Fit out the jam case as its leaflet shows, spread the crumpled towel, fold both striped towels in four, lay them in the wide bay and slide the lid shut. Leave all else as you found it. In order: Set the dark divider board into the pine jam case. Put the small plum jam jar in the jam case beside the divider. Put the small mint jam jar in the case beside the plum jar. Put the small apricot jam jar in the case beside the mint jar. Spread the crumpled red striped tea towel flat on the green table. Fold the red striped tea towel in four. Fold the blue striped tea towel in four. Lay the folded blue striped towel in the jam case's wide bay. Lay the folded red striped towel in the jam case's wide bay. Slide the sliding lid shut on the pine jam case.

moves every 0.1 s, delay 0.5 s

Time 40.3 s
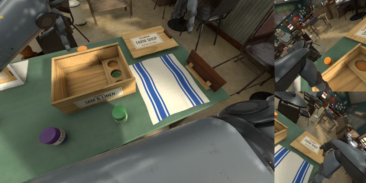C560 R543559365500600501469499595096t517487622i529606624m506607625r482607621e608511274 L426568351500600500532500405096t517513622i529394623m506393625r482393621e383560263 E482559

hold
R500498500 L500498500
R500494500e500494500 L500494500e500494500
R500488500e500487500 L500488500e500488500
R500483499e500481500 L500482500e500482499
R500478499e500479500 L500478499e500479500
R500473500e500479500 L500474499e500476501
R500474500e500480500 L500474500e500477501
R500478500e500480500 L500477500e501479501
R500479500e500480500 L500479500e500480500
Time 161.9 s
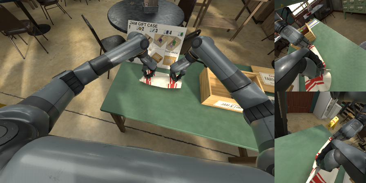C559 R557632350514599490401513496000t516540623i524548624m506549625r486542556e599584276 L511632356484599496404485522000t516458623i524445624m506448626r486458556e432585309 E508558

R493521455496500500500 L493522455497500501500
R493520456497500500500 L494521455497501502500
R494519458497500500500 L494519459497500502500
R496516467497500500500 L495515467497500501500
R497511478 L496511477
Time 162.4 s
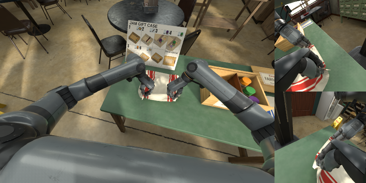C559 R553647328514597482401513494000t516540623i524548624m506549625r486542556e605590262 L508647334482597487404485523000t516458623i524445624m506448626r486458556e423595298 E508558

R498505489 L498506489
L499502497499500500500
hold
L500500501
hold
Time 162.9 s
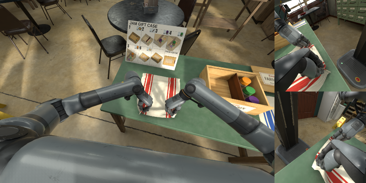C559 R550657307514596477401513494000t516541623i524548624m506549625r486542556e609593247 L505657313479596483404484524000t516458623i524445624m506448626r486458556e416602288 E508558

hold
hold
Rt504525488i499489495m500487491r500500501 Lt504474487i499511495m500514491r500500501
Rt502504497i501508501m500506498r500499504 Lt502497497i501495500m500496497r500501504
Rt501478501i503530503m500528501r500499505 Lt501524501i502479501m500475499r500501505
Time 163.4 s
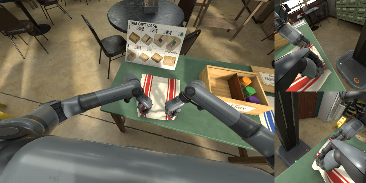C559 R550658305514596477401513494000t516541623i524548624m506549625r486542556e610594245 L505658311479596482404484525000t516458623i524445624m506448626r486458556e415602286 E508558

Rt500468501i503532501m500531500r500497507 Lt501534501i502474501m500469500r500503507
R500500500t500466502m500526500r500498507 Lt500535501i502475500m500473500r500502507
Rt500481500i501514497m500515498r500499505 Lt500519500i501487500r500501505
Rt500493500i501506499m500506499
R500500500r500501501 Lt499501500m500499500
hold
Lt500499500
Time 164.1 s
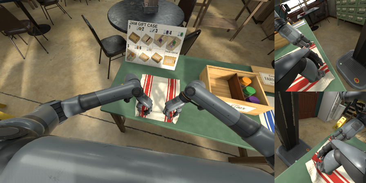C559 R550658305514596477401513494028t517526623i526571627m506571626r487541561e610594245 L505658311479596482404484525029t517473624i526428625m506428625r487459561e415602286 E508558

R502500500 L498500500
R505500499 L495500500
R507500499 L493500501
R507500499 L493500501
R507500499 L493500501
R507500498 L492500501
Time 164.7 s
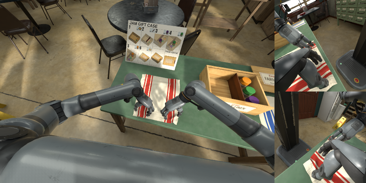C559 R550658305514596477401513494060t517508624i527585625m506585624r487540567e610594245 L505658311479596482404484525060t517492624i527415625m506415624r487460566e415602287 E508558

R508500499 L492499501
R507500499 L493499501
R506492499 L494492501
R504479500 L496479501
R506472504501505499500 L494470507501494500500
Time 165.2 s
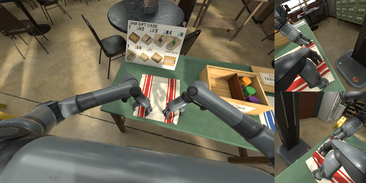C559 R553658305514596477401513494060t517508624i527585625m506585624r487540567e611592244 L501658312479596482404484525060t517491624i527415625m506415624r487460566e412602286 E508558

R513472509502513499500 L486469516503485500500
R521475514504521499500 L479473524505477499500
R527479517505526499500 L475477529506472499500
R530482519506528499500 L473479531507470499500
R530483520506528499500 L472480531507470499500
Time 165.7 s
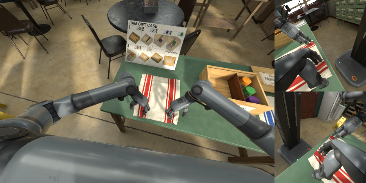C559 R557654304514596477401513494060t517508624i527585625m506585624r487540567e613590242 L498654312480596482404484524060t517491624i527415625m506415624r487460566e409600285 E508558

R530483520506528499500 L472481531507470499500
R530483520506528499500 L473481531507470499500
R530483519506528499500 L473481532507470499500
R530483519506528498500 L473480531507470499500
R530483519506528498500 L475482529506472499500
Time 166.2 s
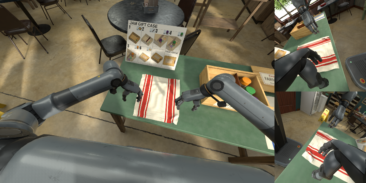C559 R568641312508598480406514533060t517508624i527585625m506585624r487540567e619582234 L487640325488598484403485481060t517491624i527415625m506415624r487460566e397595279 E508558

R529483519506528498500 L478484526506476500500
R526485518505526499500 L483488520505481500500
R522488515505522499500 L489492513503488500500
R516491511504516499500 L494496507501493500500
R511494507502511499500
